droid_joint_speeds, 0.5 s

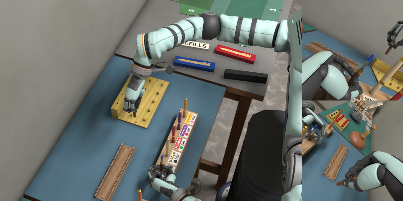R joints 89 28 -49 78 107 -87 18, 552 62 1016, 1 -1 -100, 33 95 -1, 2, tips 13 33 105, 18 47 105, 3 49 106. L joints 6 69 -24 129 2 -12 144, 441 182 915, 24 -94 -23, -97 -25 2, 0, tips 15 -29 90, 16 -47 91, 6 -38 54. Torso joints 205. Base. Camera 319 777 1999, 15 -60 -78, -97 -24 0

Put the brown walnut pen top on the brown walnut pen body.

[0.55, -0.39, -0.43, 0.14, -0.47, -0.23, 2.02, 1.00, 0.000, 0.000, 0.000, 0.001, -0.003, 0.000, 0.000, -0.002, -0.002, 0.00, 0.00, 0.00, 0.00, 0.00, -0.01, 0.00, 1.00, 0.000, 0.000, 0.000, 0.000, 0.000, 0.000, 0.000, 0.000, 0.000, 0.000, 0.000, 0.000, 0.000]
